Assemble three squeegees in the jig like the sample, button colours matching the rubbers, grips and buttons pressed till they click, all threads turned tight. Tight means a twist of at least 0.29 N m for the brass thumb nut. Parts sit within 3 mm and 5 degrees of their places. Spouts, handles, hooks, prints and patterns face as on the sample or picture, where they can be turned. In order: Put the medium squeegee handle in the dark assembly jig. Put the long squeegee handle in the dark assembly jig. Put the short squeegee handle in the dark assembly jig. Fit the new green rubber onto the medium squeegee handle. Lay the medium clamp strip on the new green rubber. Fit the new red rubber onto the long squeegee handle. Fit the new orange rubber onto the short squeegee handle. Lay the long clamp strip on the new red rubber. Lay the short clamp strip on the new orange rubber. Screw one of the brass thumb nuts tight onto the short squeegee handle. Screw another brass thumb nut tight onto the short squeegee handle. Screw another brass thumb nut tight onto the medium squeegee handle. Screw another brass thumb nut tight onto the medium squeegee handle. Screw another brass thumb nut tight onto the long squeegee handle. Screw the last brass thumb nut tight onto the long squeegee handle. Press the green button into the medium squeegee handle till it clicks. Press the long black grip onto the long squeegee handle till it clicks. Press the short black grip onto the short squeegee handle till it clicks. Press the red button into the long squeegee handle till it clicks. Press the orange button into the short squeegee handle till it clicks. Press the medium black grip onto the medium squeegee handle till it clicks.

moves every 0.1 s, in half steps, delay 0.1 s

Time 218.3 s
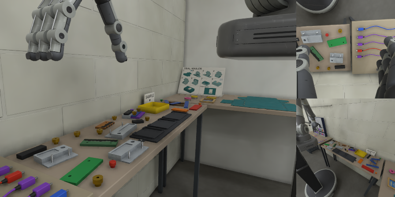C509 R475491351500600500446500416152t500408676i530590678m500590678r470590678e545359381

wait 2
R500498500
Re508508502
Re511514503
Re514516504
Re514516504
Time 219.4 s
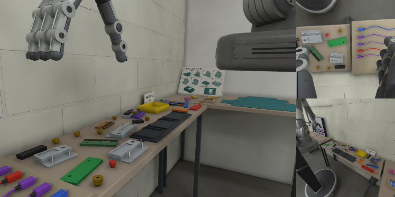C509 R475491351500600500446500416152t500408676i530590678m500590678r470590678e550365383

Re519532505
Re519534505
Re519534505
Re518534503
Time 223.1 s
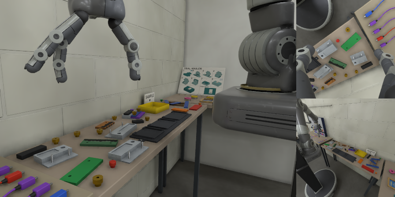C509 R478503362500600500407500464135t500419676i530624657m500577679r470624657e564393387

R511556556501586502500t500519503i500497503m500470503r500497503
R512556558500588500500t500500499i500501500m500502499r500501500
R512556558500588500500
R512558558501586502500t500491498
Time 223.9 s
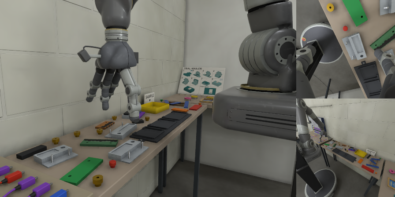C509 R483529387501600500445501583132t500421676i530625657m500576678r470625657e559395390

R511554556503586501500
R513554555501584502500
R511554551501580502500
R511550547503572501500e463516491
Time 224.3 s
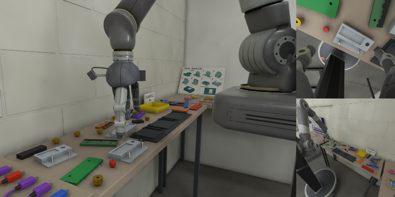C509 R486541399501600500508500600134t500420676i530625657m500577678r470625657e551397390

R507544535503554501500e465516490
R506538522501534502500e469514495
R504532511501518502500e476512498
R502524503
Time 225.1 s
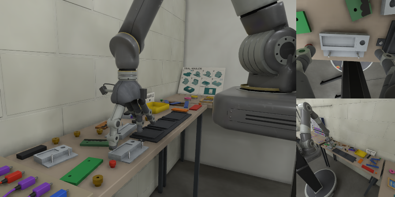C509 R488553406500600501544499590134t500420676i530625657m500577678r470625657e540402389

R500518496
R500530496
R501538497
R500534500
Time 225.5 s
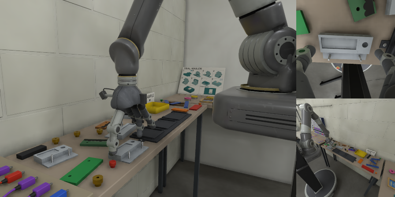C509 R487558406500600501544499590134t500420676i530625657m500577678r470625657e537404389

R498522501
R500510500
hold
hold
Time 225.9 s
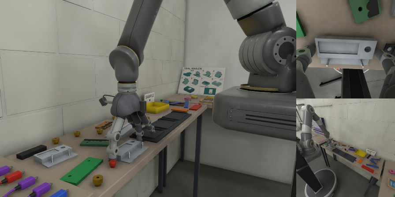C509 R487562406500600501544499590134t500420676i530625657m500577678r470625657e533407389

Rt500505500m500495500
Rt500506500
Rm500495500
Rm500496500
Rt500500501m500494501
Rt500506502i500497503m500485502r500497503
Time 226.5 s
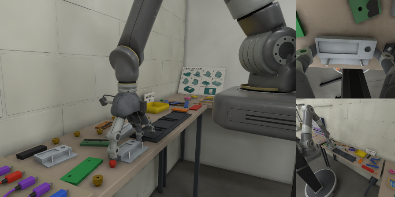C509 R487562406500600501544499590125t500425676i530625657m500573678r470625657e533407389

Rt500514502i500493506m500476502r500493506
Rt500517502i500491508m500475501r500491508
Rt500519501i500492506m500474500r500492506
Ri500492506r500492506
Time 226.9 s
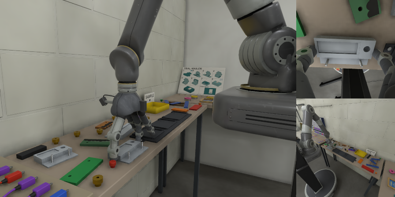C509 R487562406500600501544499590121t500425676i530619662m500569679r470619662e533407389

Ri500493505r500493505
Rt500517502
R501498502t500515502m500475501
R501488502t500514502i500501499m500477501r500501499
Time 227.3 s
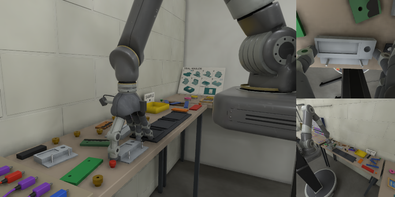C509 R487562406500600501544499590121t500426676i530607671m500570678r470607671e533407389

R502476503t500513502m500479501
R505462513t500512502m500480501
R512454530m500481501
R524460558m500482501
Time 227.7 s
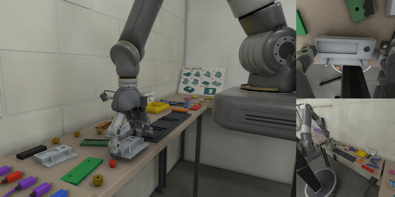C509 R488558407500600501544499590121t500425676i530603673m500570678r470603673e537404389

R535472581t500515502m500479501
R540486597t500517502m500475501
R542496605t500518502m500473501
R543500607
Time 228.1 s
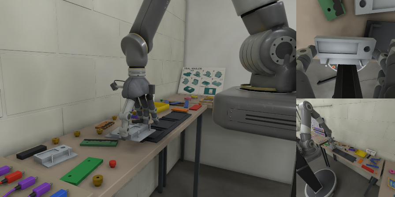C509 R494551420500600501544499590121t500425676i530603674m500570678r470603674e544400397

R546498608
R546498608502502499500
R544500609
R543500607
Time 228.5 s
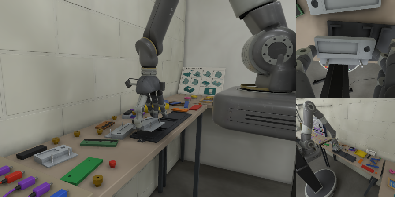C509 R505551447500600501544499590121t500425676i530603674m500570678r470603674e545401407

R545500606500502500500
R542500601
R537504589
R527510567
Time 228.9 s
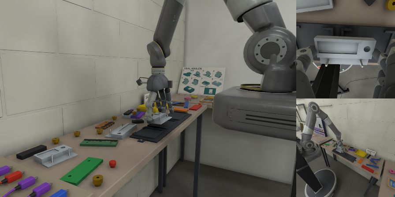C509 R515552470500600500545500589121t500426676i530603674m500570678r470603674e545404419

R519514545
R510516522
R501516506
R500512500
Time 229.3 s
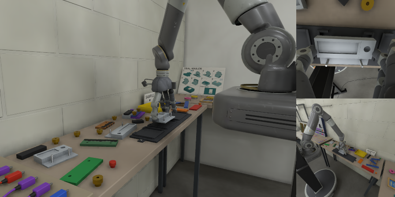C509 R519555481500600500545500589121t500426676i530603674m500570678r470603674e544407427

hold
hold
hold
R499498498
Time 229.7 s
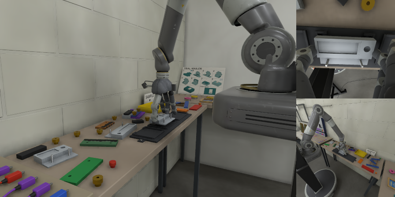C509 R519556482500600501545499589121t500426676i530603674m500570678r470603674e543408427

hold
R499498498
hold
hold
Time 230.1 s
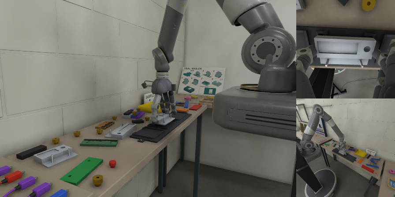C509 R519556481500600501545499589121t500426676i530603674m500570678r470603674e543408427

hold
R502498499498500501500
R502500499497500502500
R501504502496500500500
R501508502495500499500
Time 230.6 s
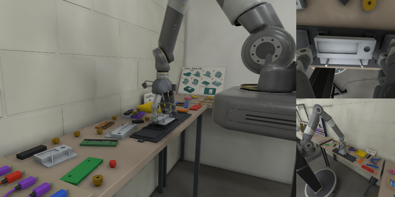C509 R519556481500600500545501589121t500426676i530603674m500570678r470603674e544408428

R500508500
R500504500499500498500
R501502502
R500500504
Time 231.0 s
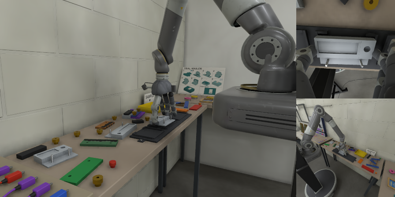C509 R519558481501600497545502589121t500426676i530603674m500570678r470603674e542409430

R501500502503500498500
R500502500507500496500
R496502500
R494500501503500501500
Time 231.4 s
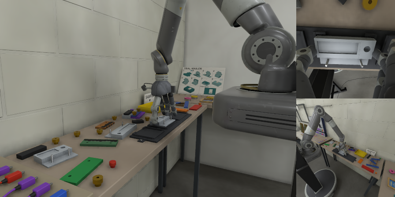C509 R519559481503600500545499589121t500425676i530603674m500570678r470603674e541410429

R498500501504500502500
R501500497503500505500
R501502497
R502504499501500502500
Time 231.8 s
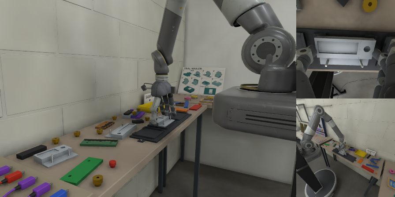C509 R519559481500600502545498589121t500425676i530603674m500570678r470603674e541409428

R502504499
hold
hold
hold
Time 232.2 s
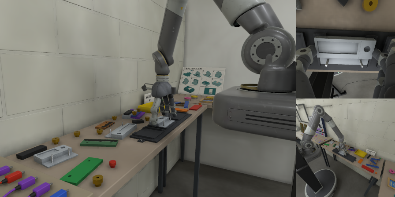C509 R519560481500600502545498589121t500425676i530603674m500570678r470603674e542409429

Rt500513502i500504498m500480501r500504498
Rt500504501i500502499m500493501r500502499
Rt500499500i500499500m500501500r500499500
Rt500498500i500498501m500502500r500498501
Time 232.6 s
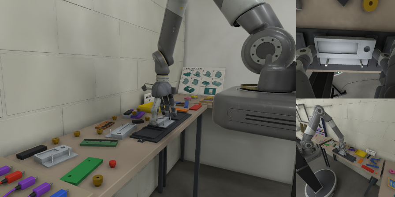C509 R519560481500600502545499589122t500425676i530605672m500570678r470605672e542409429

Rm500502500
Ri500497502r500497502
R500500500t500499500i500501500m500502500r500501500
R500494500i500502499r500502499
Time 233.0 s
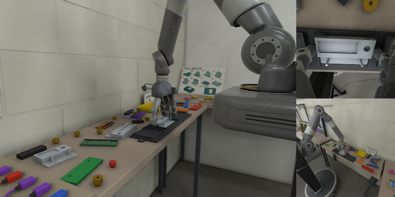C509 R519560481500600502545498589127t500423676i530602674m500573678r470602674e542409429

R500484500t500499500i500504498r500504498
R500472500i500507495m500503500r500507495
R500464500i500508495r500508495
R500468500i500514490r500514490
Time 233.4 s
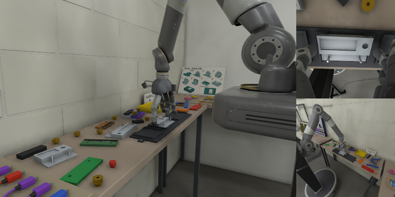C509 R519555481500600502545498589130t500422676i530604673m500575678r470604673e543408427

R500478500i500512491r500512491
R500488500t500499500i500515488r500515488
Rm500501500
hold
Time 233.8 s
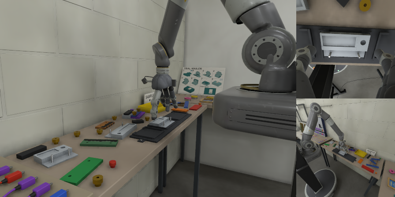C509 R519551481500600502545498589132t500421676i530615666m500576678r470615666e546405424

hold
Ri500504496r500504496
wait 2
R501502502i500505496r500505496
hold
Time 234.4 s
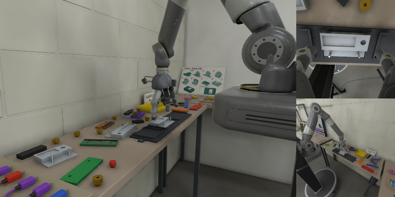C509 R519551481500600502545498589133t500421676i530621660m500577678r470621660e546405424

Ri500503497r500503497
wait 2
Rt500499500i500498502m500501500r500498502
Rt500495500i500490508m500504500r500490508
Rt500491500i500478515m500509500r500478515
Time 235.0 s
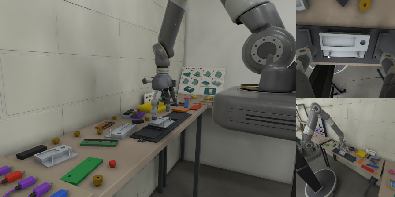C509 R519552482500600502545498589133t500421676i530625657m500577678r470625657e546405424

Rt500491501i500473517r500473517
Rt500495501i500476513m500508500r500476513
Rt500494500m500505500
Rt500496499
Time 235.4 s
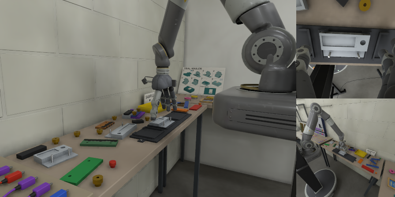C509 R519552482500600502545498589152t500411677i530598675m500588678r470598675e546405424

hold
hold
R500492500t500508500i500490501m500491500r500490501
R496486498500498500500t500512500i500487501m500488500r500487501
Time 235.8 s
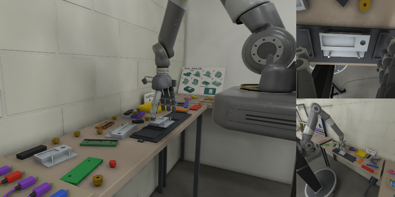C509 R519552482500600502545498589152t500408676i530591678m500591678r470591677e546405424

R489488493500486500500t500511500i500488500m500489500r500488500
R479492487500472500500t500508499i500490499m500490499r500490499
R464496477500456500500t500507499i500490499m500489499r500490499
R453498470500440500500t500507500i500489500m500489500r500489500
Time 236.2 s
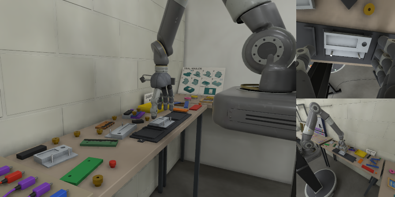C509 R517549480500600502538498592135t500419677i530577679m500578679r470577678e547404423

R441500462500426500500t500507500i500488500m500488500r500488500
R434502457500418500500t500507499i500487500m500488500r500487500
R433502455500414500500t500508499i500488500m500488500r500488500
R433500455500414500500t500509499i500488500m500488500r500488500
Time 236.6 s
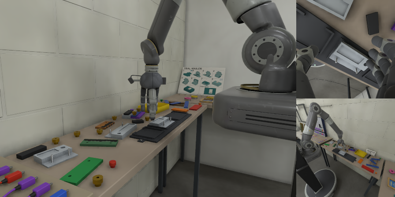C509 R504549472499600502482498598109t500428676i530561678m500561678r470561678e546404422

R433500455500414500500t500509500i500488500m500488500r500488500
R431500456500416500500t500510500i500488500m500488500r500488500
R438502460500424500500t500511500i500488500m500488500r500488500
R448504465500434500500t500511500i500495500m500495500r500495500
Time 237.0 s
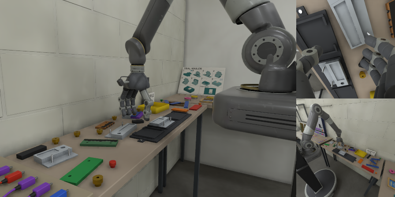C509 R489549462498600502425498566085t500438676i530547678m500547678r470547678e543406422

R463510475499450503500t500511500i500495500m500495500r500495500
R475516484499468503500t500512500i500496500m500496500r500496500
R489520493500484500500t500512500
R495520496t500503500
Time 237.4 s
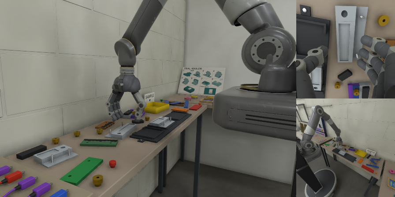C509 R480551456498600501405497531065t500451676i530539678m500539678r470539678e539409424

R500512500t500511498i500493499m500493499r500493499
R501504502t500501500i500499500m500499500r500499500
Rt500511498i500495499m500495499r500495499
Rt500501501i500503501m500503501r500503501
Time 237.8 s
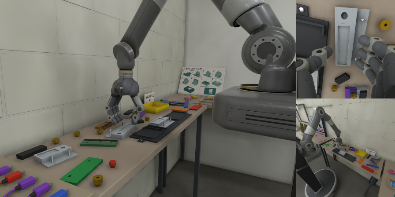C509 R479554456498600501404498529051t500460675i530534678m500534678r470534678e538410425

Ri500503500m500503500
R500506500
R500516500500502500500
R500528500
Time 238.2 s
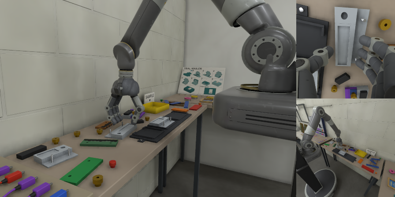C509 R479555456498600501404498529052t500461676i530537678m500537678r470537678e537410425

R502536499
R502532499
R500520500
R500508500
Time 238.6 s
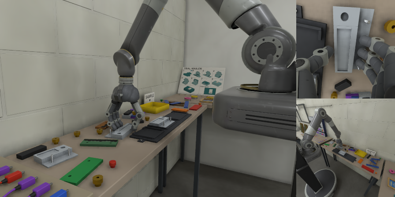C509 R480562456498600501405498530053t500461676i530537678m500537678r470537679e534414428

Rr500501500
Rr500502500
hold
Rt500504500i500497501m500496501r500497501
R500504500t500505500i500496501r500496501
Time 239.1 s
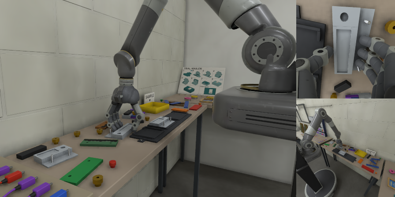C509 R479562456497600501405497530053t500461676i530537678m500537678r470536678e534414428

Rt500501500i500496500m500495500r500495500
R502506499i500495500m500494500r500495500
Rt500504499i500498499m500498499r500498499
Rt500512497i500495499m500495499r500495499
Rt500519495i500492498m500492498r500492498
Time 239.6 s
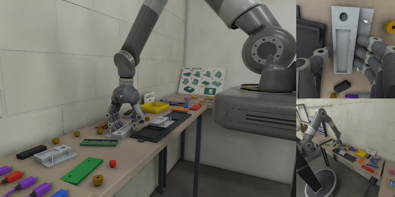C509 R479562456497600501405496530049t500461676i530533678m500533678r470532678e534414428

Rt500521494i500492498m500491498r500491498
Rt500519494i500491498m500492498r500490498
Rt500519495
Rm500492499
hold
R500502500
R500490500
R500474500499502498500
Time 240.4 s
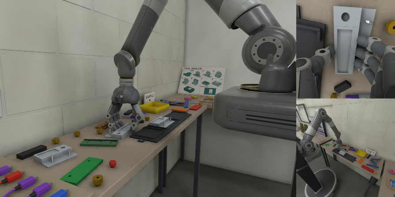C509 R479562456497600501405497530042t500466675i530531677m500531677r470531677e534414428

R505452504500508500500
R511438512500516500500
R520448523497532499500
R528468532497548499500
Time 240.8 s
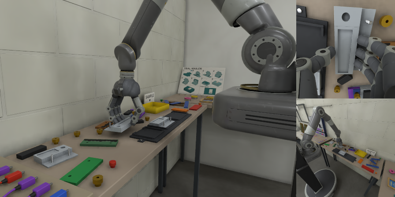C509 R481553457497600501407497536042t500467675i530531677m500531678r470531678e539409424

R534486538497558499500i500490498m500490498r500489498
R537494541497562499500
R540498542499562498500
R538500543499562498500
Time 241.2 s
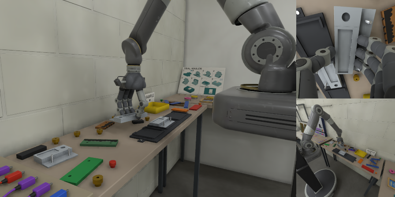C509 R488549465498600500430498571041t500467675i530531678m500531678r470531678e542407424

R537500541500562500500
R538498543500562500500
R538498543499562498500
R538498543499564498500
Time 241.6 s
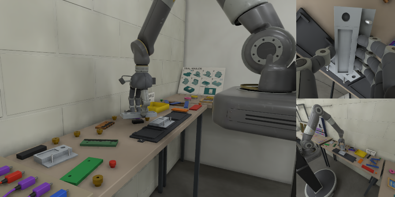C509 R495550473499600500465499594041t500467675i530531678m500531678r470531678e542407425

R537498541500562500500
R537498541500562500500
R538498543500562500500
R537498544501562497500
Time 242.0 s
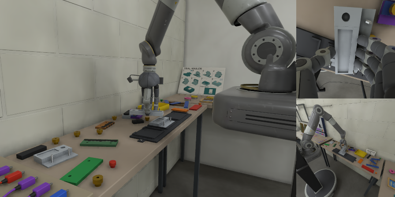C509 R504549482499600500514500599041t500467675i530531678m500531678r470531678e541408427

R537498544501562497500
R537498541502562499500
R538498543502562499500
R538498543500562500500
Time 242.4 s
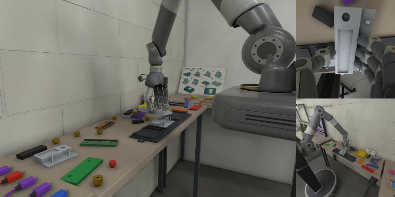C509 R512549492500600500558500581041t500467675i530531678m500531678r470531678e540410429

R538498543502564499500
R540498542501564497500
R537498541501562497500
R537498544502562499500
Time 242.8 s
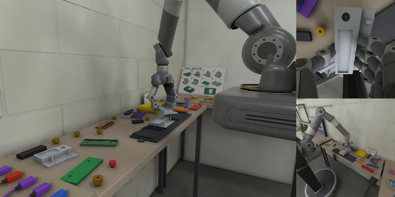C509 R521549501501600500590499543041t500467675i530531678m500531678r470531678e537414432

R538498543502562499500
R539500540502562499500t500517495m500491497r500489497
R536502542502560499500
R534506538501556497500e489524525
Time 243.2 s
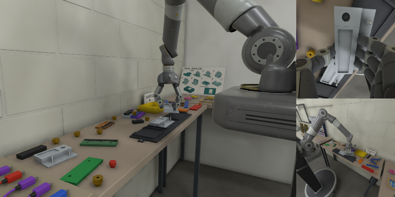C509 R530549512501600499599499490041t500466675i530531678m500531678r470531678e534418436

R527514531501544497500
R519524521502530499500
R510528510502516499500
R504526502
